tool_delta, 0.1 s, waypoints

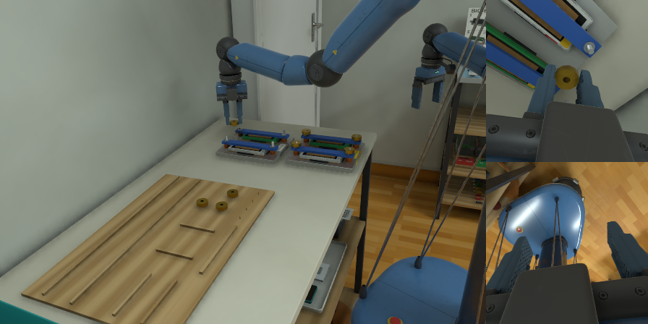R 607 486 1398, 0 100 0, 87 0 50, 94. L -58 468 1277, 0 100 0, -100 0 -5, 29. Base. Camera 567, -3 44 90, 100 6 0

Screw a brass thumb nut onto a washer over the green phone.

R500500501 L445482499500499449489 B500500500
